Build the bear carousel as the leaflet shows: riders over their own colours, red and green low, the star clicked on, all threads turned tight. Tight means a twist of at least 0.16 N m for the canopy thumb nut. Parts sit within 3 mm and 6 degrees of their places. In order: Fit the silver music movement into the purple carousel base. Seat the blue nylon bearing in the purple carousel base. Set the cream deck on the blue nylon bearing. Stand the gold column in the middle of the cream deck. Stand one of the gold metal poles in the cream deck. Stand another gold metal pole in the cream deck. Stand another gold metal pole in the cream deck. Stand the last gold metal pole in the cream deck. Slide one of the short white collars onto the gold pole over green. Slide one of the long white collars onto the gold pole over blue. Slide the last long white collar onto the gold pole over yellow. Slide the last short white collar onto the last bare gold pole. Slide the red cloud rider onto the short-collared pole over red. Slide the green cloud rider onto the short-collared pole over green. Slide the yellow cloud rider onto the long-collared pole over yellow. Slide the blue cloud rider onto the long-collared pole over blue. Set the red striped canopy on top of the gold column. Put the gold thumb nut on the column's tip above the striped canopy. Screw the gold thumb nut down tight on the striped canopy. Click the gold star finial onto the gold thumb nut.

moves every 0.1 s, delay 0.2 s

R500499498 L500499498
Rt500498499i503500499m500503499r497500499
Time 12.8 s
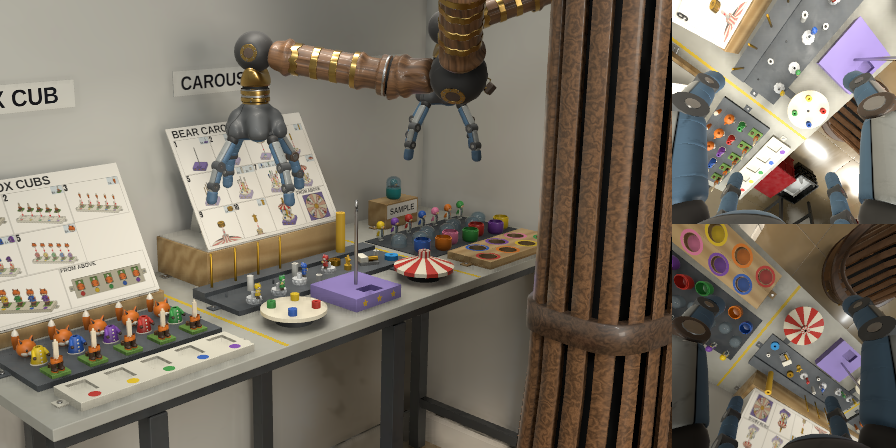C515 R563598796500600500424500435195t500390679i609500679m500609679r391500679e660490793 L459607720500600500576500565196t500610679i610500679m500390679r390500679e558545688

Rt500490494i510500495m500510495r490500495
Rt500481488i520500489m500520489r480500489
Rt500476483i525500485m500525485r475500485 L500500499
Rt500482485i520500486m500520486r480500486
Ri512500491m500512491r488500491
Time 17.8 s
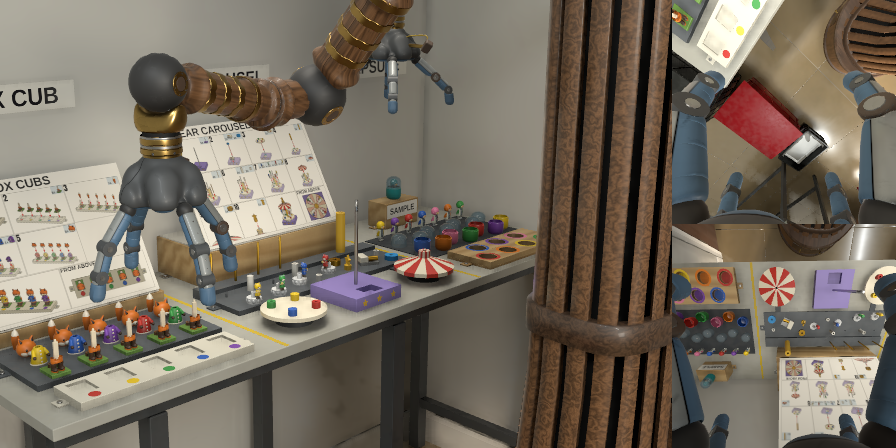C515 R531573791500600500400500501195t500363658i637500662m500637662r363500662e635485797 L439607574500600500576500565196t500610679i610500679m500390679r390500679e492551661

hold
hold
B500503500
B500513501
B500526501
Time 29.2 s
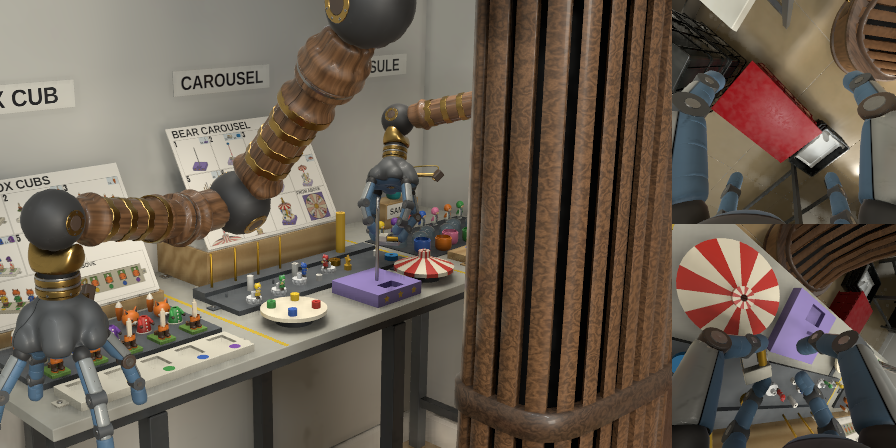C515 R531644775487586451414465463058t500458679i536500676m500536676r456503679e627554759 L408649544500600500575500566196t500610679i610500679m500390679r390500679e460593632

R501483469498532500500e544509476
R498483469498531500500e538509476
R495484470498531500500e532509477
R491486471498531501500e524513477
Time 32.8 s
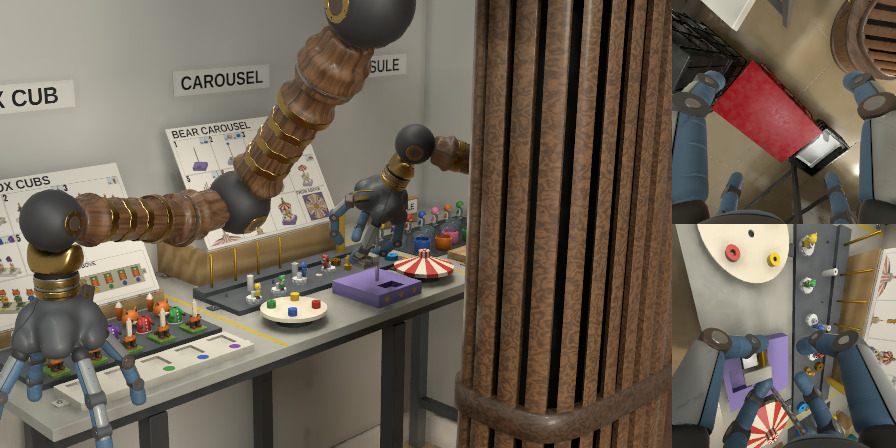C515 R511642736459585532507467594058t500458679i536500676m499536676r458505678e642602709 L408649544500600500575500566196t500610679i610500679m500390679r390500679e460593632

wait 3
R501500500
R501500501
hold
hold
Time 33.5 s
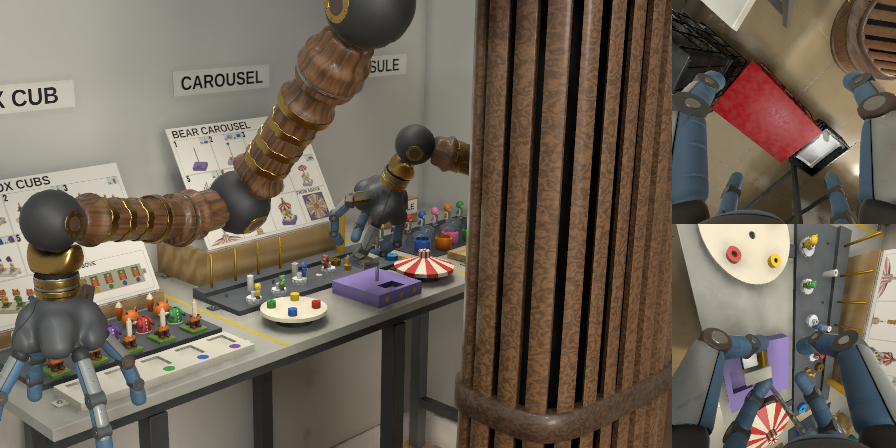C515 R511642736458585532506468594058t500458679i536500676m500536676r457505678e642602709 L408649544500600500575500566196t500610679i610500679m500390679r390500679e460593632

R502501494
R503501488
R506501485
R510502486
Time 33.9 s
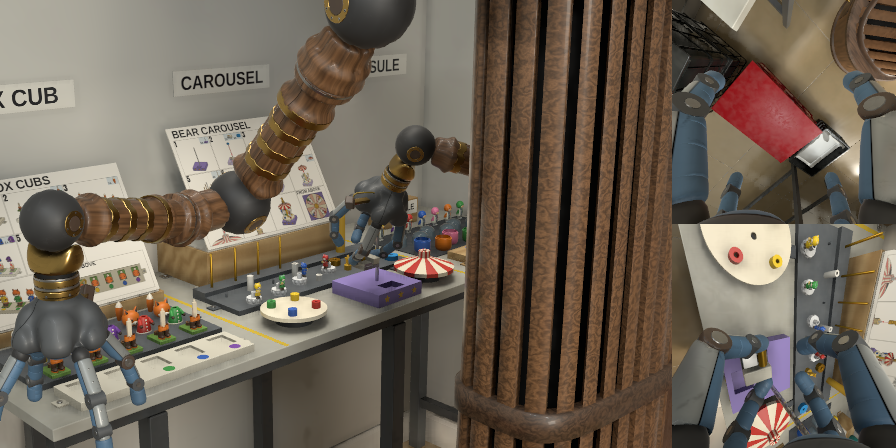C515 R511643734458585532506468594058t500458679i536500676m500536676r457505678e642602709 L408649544500600500575500566196t500610679i610500679m500390679r390500679e460593632

R513503488
R516502489e517486507
R519503493499501501500e522477517
R521504498498501503500e526472520
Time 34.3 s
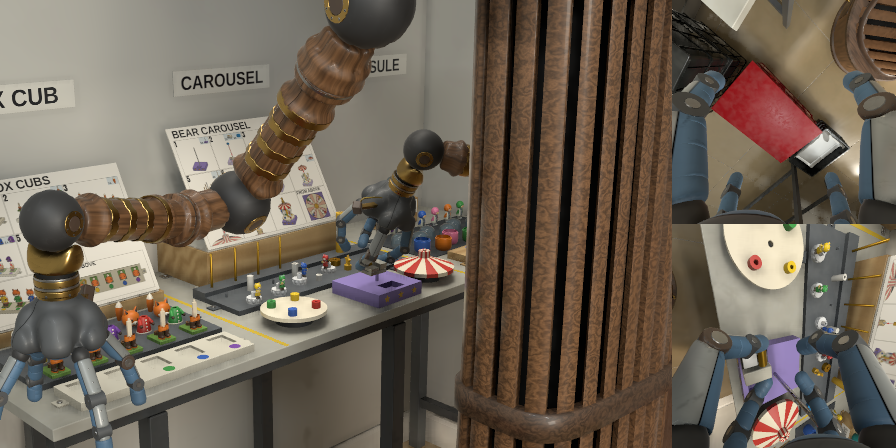C515 R515644728458585532507467594058t500458679i536500676m500536676r457505678e647601708 L408649544500600500575500566196t500610679i610500679m500390679r390500679e460593632

R521504504498501503500e527473518
R521503509498501503500e526475512
R519504512498501504500e524474512
R517504514499501504500e520472515
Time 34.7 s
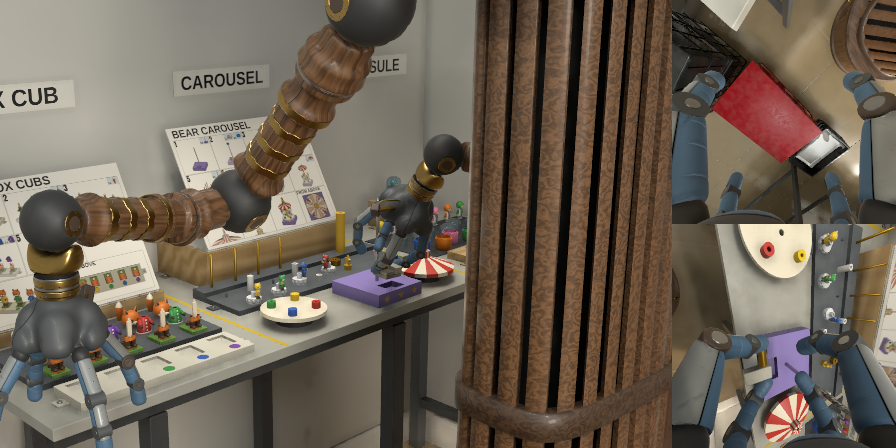C515 R524645729456584532510469595058t500458679i536500676m500536676r457505678e657590715 L408649544500600500575500566196t500610679i610500679m500390679r390500679e460592632

R513504516499500502500e514477513
R510504518e509486507
R505504518e504492506
R500504517e498496507
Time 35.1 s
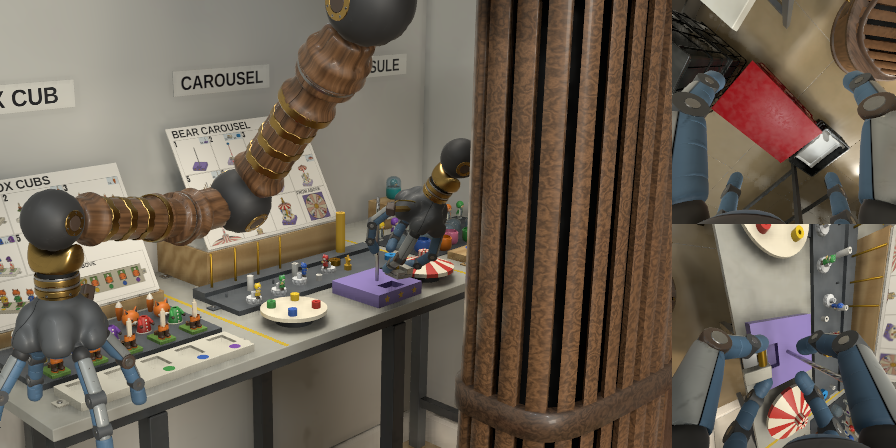C515 R530647736453582531512471595058t500458679i536500676m500536676r457505678e667579720 L408649544500600500575500566196t500610679i610500679m500390679r390500679e460592632

R494503514e493499508
R491503512e490502508
R490502511e490503507
R492502508e491503506
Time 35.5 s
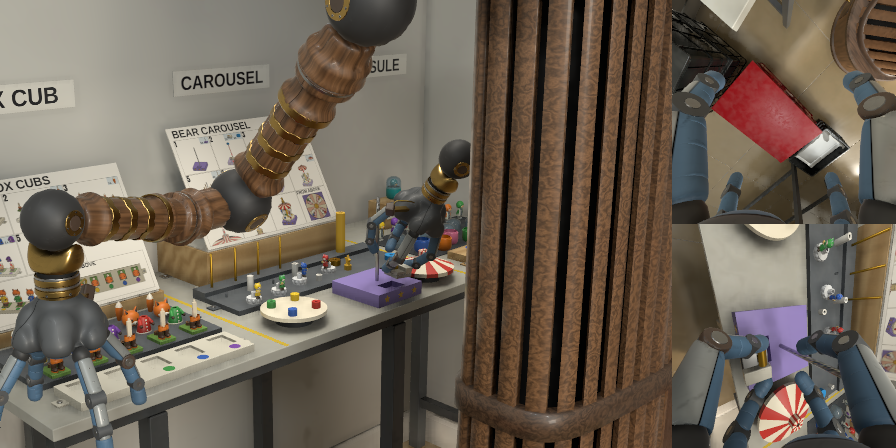C515 R529649743453583530512472595058t500458679i536500676m500536676r457505678e666577722 L408649544500600500575500566196t500610679i610500679m500390679r390500679e460592632

R496500504e495501504
R499499501e498500502
Re499500501
hold
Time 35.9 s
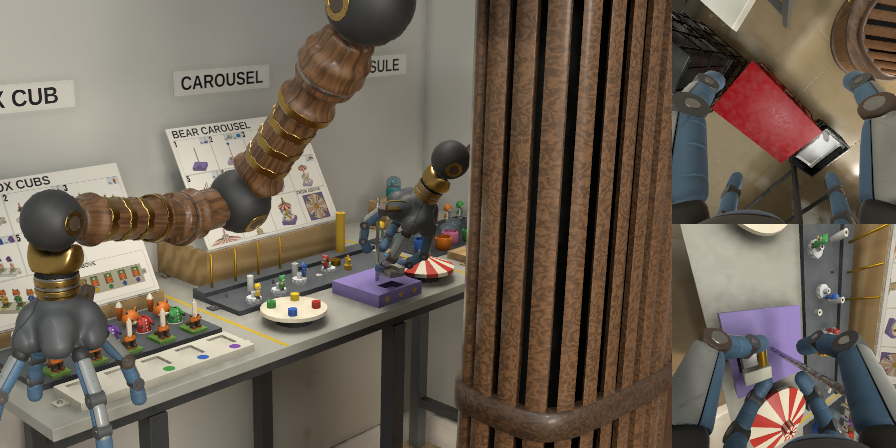C515 R526650746453583530512472595058t500458679i536500676m500536676r457505678e663577725 L408649544500600500575500566196t500610679i610500679m500390679r390500679e460592632

R501501499500500501500
R501507499
R501512499
R501511500
R501508500
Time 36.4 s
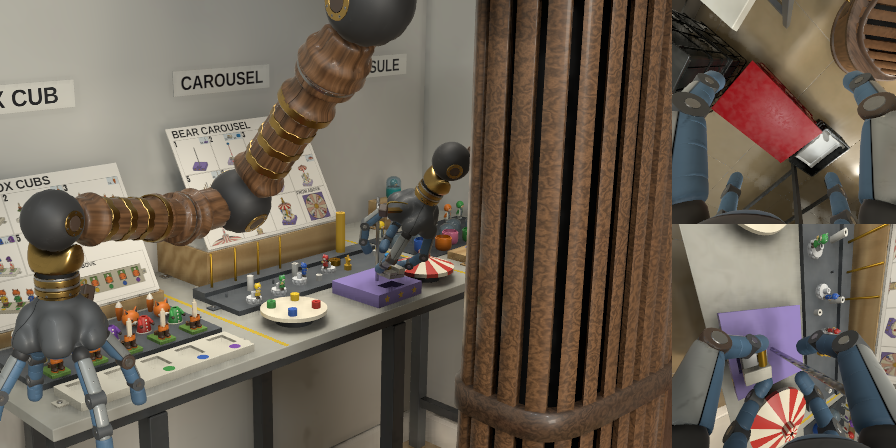C515 R526652746452582530512472595058t500458679i536500676m500536676r457505678e663578724 L408649544500600500575500566196t500610679i610500679m500390679r390500679e460592632

R501505499
R501502498
R502501499
R503500499
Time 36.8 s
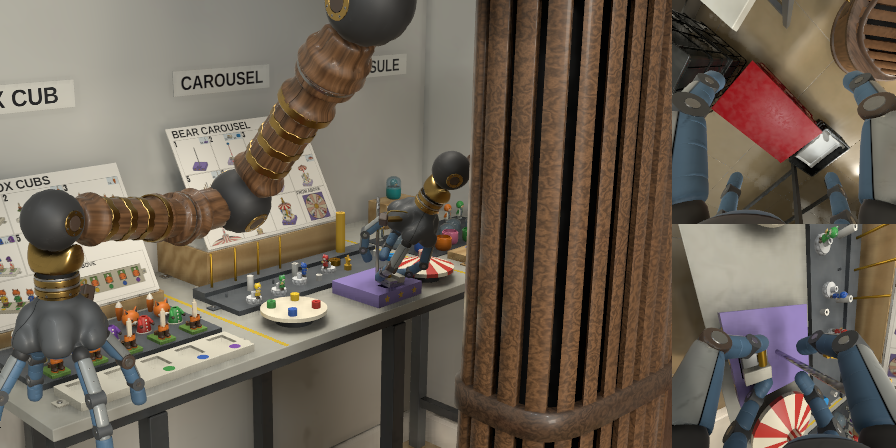C515 R526656747452582530512472595058t500458679i536500676m500536676r457505678e663579722 L408649544500600500575500566196t500610679i610500679m500390679r390500679e460592632

R501501499500500496500
R498503500500500492500
R496505500499500491500e477500520
R496504500499500491500
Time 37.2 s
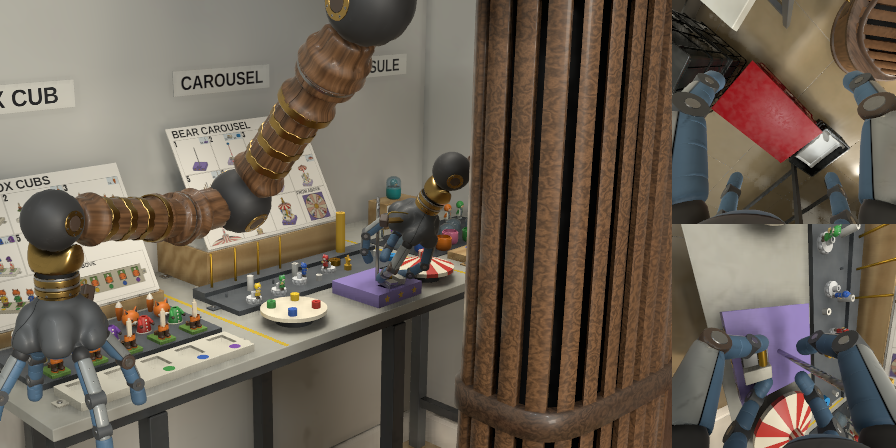C515 R527656746454583530511472595058t500458679i536500676m500536676r458505678e662580723 L408649544500600500575500566196t500610679i610500679m500390679r390500679e460592632

R498502500
R500501500500500498500
Rt500506498r506493499
hold
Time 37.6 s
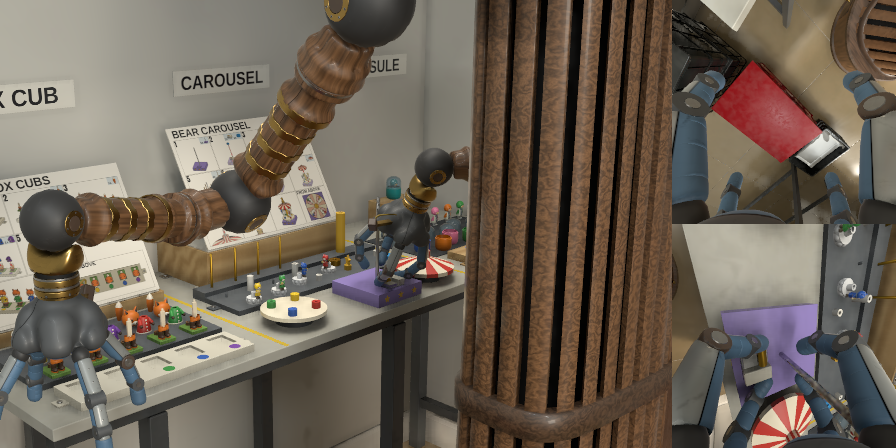C515 R525659747463588529508472596058t500458679i536500676m500536676r458505678e654580730 L407649544500600500575500566196t500610679i610500679m500390679r390500679e460592632

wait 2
Rt500503499r503496499
R500500499t500501500r501500500
R500498499t500499500i501500500m500501500r499500500
Rt500498500i502500500m500502500r498500500
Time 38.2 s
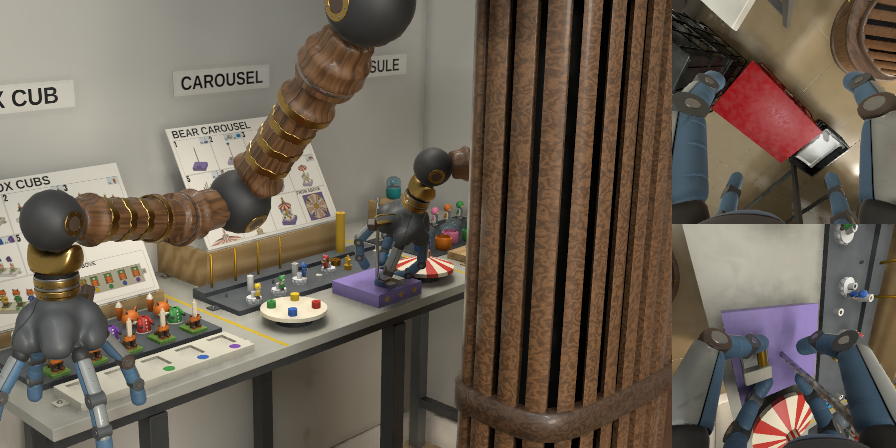C515 R525659747464589529508472596058t500458679i536500676m500536676r458505678e654580730 L408649544500600500575500566196t500610679i610500679m500390679r390500679e460592632

R501498500t500498500i503500500m500503500r498499500
Rt500497500i504500500m500504500r497499500
Rt500492499i510500501m500510501r493497500
Rt500493500i511500502m500511502r494496500
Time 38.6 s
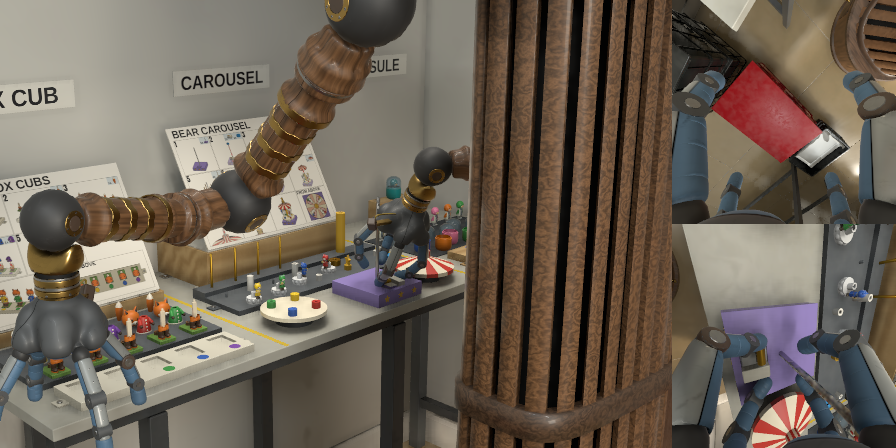C515 R525658747464589529508472596063t500456679i538500676m500538676r455506678e654580730 L408649544500600500575500566196t500610679i610500679m500390679r390500679e460593632

Rt500496500m500510502r495496500
R501498498i506500502m500506502r495495501
R506492493
R512485488t500502500i499500501m500499501r500497501
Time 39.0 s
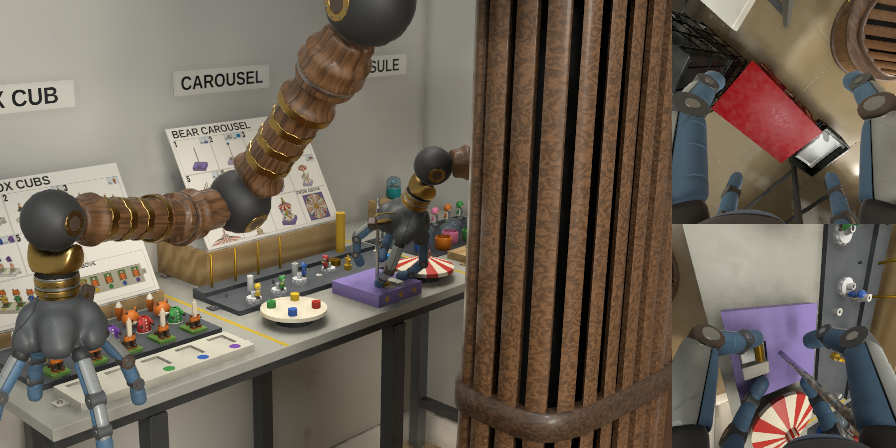C515 R525658747464589529508471596080t500449679i549500678m500549678r451503678e654580730 L408649544500600500575500566196t500610679i610500679m500390679r390500679e460592632

R517478485t500505500i495500500m500496500r504500500
R519476485m500495500
R522480493501500501500t500505500i495500500m500495500r505501500
R525487503502500501500r505500500e525481496
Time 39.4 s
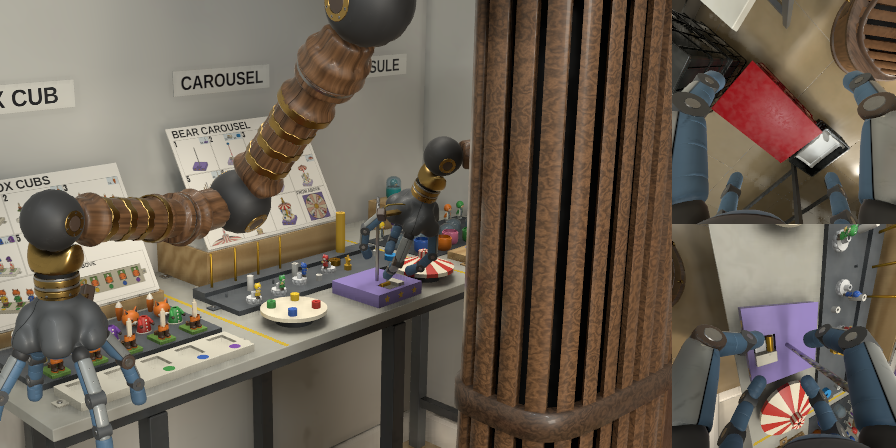C515 R531650741464588530508471595076t500452679i548500679m500548679r451499679e659577728 L408649544500600500575500566196t500610679i610500679m500390679r390500679e460592632

R529492517503500501500t500503499i495500499m500496499r504500499e528476496
R531496530503500502500t500501500i499500500m500499500r502500500e530473494
R528499538503500502500e526474496
R523501543504500502500e518477500
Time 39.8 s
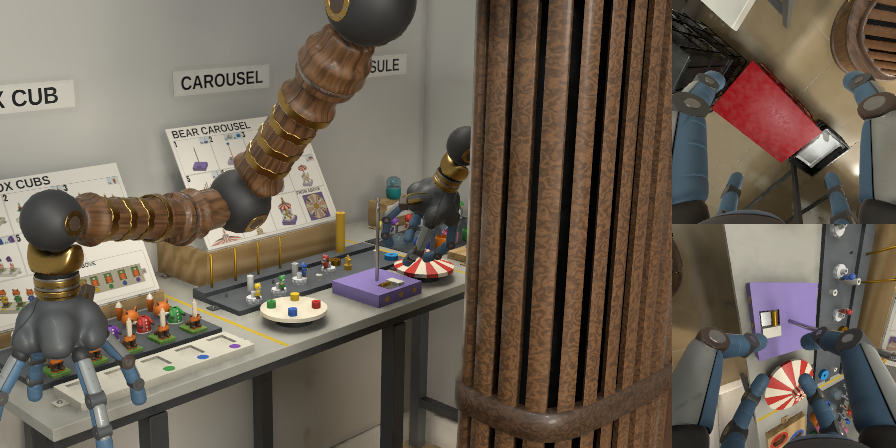C515 R542645746462587533509468594067t500456678i543500679m500543679r456500678e670569726 L408649544500600500575500566196t500610679i610500679m500390679r390500679e460592632

R516502547504500503500
R509502549504500503500
R502503549505499502500
R495503549505499502500e488495516
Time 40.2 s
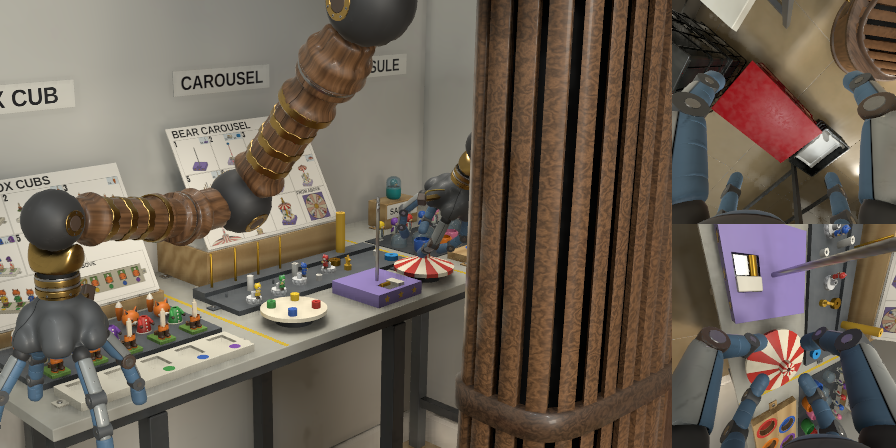C515 R551646766459583537510463593068t500456679i543500679m500544679r456500679e679559725 L408649544500600500575500566196t500610679i610500679m500390679r390500679e460592632

R489503548504500503500e483498519
R485503546504500503500e480503518
R482504539505500502500e478507516
R481504532504501502500e477509514
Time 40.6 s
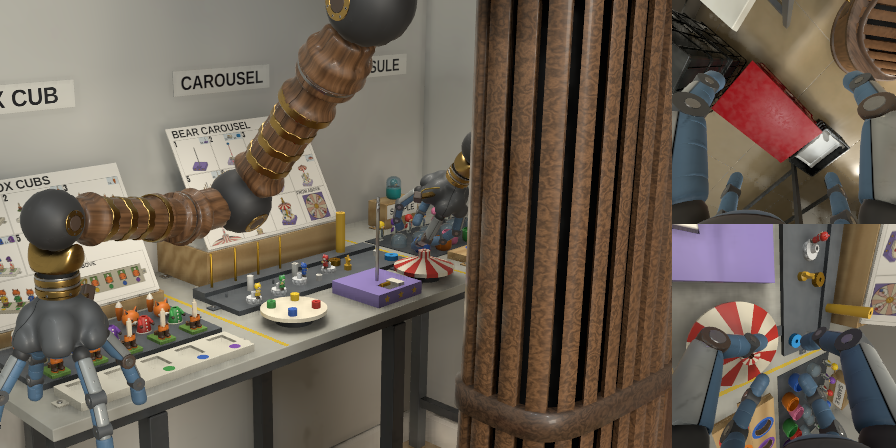C515 R548648788456579542510458590068t500456679i543500679m500544679r456500679e675556731 L408649544500600500575500566196t500610679i610500679m500390679r390500679e460592632

R485507521503501501500
R490508511
R495505504
hold
